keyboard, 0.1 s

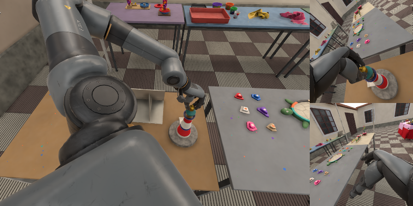R 503 402 -161, 7 67 74, 100 -6 -4, 96, tips 17 -13 122, 29 106 123, 6 107 125, -18 107 121. L 168 503 372, 1 100 -5, -97 0 -24, 17, tips 17 -28 123, 25 -63 125, 6 -62 124, -14 -42 57. Base. Head 56 52. Camera 776, 0 79 61, 100 0 0

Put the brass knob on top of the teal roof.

L> x15 thumb -1 5 2 index 1 -3 2 middle 0 -2 1
